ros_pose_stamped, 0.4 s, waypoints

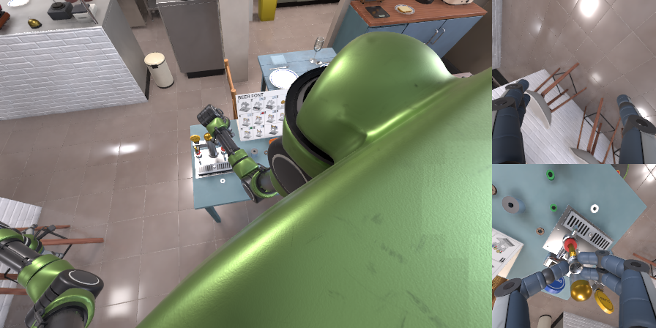R 533 -365 1012, 1 12 -99, -4 99 12, 11, tips 0 -14 129, 12 13 131, -12 14 130. L 688 442 1045, 45 16 -88, -89 4 -45, 126, tips 0 75 145, 12 -74 147, -12 -74 147. Base. Head -48 63. Camera 77 -46 1816, 30 -34 -89, -74 -67 0
right_pose: {position: {x: 0.5329, y: -0.3652, z: 1.0121}, orientation: {x: -0.022, y: 0.998, z: 0.061, w: 0.007}}
right_gripper: {position: 0.0107}
right_thumb: {thumb_x: 0.0000, thumb_y: -0.0140, thumb_z: 0.1287}
right_index: {index_x: 0.0115, index_y: 0.0133, index_z: 0.1307}
right_middle: {middle_x: -0.0115, middle_y: 0.0143, middle_z: 0.1303}
left_pose: {position: {x: 0.6881, y: 0.4419, z: 1.0446}, orientation: {x: -0.685, y: 0.685, z: -0.104, w: 0.223}}
left_gripper: {position: 0.1261}
left_thumb: {thumb_x: 0.0000, thumb_y: 0.0752, thumb_z: 0.1454}
left_index: {index_x: 0.0115, index_y: -0.0741, index_z: 0.1465}
left_middle: {middle_x: -0.0115, middle_y: -0.0741, middle_z: 0.1465}
base: {forward: 0.0000, left: 0.0000, turn_left: 0.000}
head: {pan: -0.834, tilt: 1.100}

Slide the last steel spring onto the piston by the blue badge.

right_pose: {position: {x: 0.5330, y: -0.3650, z: 0.9996}, orientation: {x: -0.021, y: 0.998, z: 0.061, w: 0.007}}
right_gripper: {position: 0.0000}
right_thumb: {thumb_x: 0.0000, thumb_y: -0.0095, thumb_z: 0.1262}
right_index: {index_x: 0.0115, index_y: 0.0101, index_z: 0.1294}
right_middle: {middle_x: -0.0115, middle_y: 0.0110, middle_z: 0.1281}
left_pose: {position: {x: 0.6884, y: 0.4419, z: 1.0445}, orientation: {x: -0.685, y: 0.685, z: -0.104, w: 0.223}}
base: {forward: -0.0001, left: 0.0001, turn_left: 0.000}
